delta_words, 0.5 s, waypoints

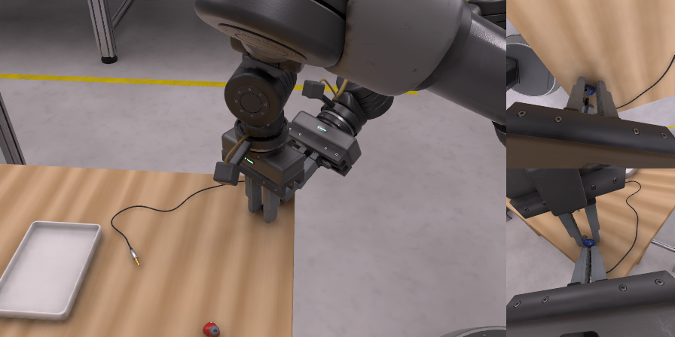R 45 517 574, -63 47 -62, -69 2 72, 5. L 14 522 540, 2 100 3, -72 -1 70, 20. Camera 535, 0 64 77, 100 0 0

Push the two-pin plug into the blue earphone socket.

R left 4 near 3 tipright 1 close 5 L down 4 tipaway 0 close 20
